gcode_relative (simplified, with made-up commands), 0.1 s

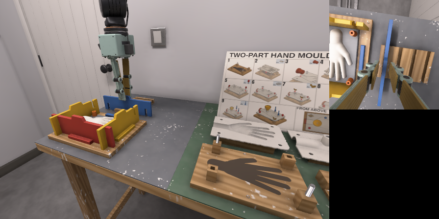R 842 134 99, -1 0 -100, 78 -63 -1, 30. Camera 164 131 308, 88 -24 -41, -27 -96 -2

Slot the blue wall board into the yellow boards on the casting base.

G91 G1 X0.1 Y-0.1 Z-6.3
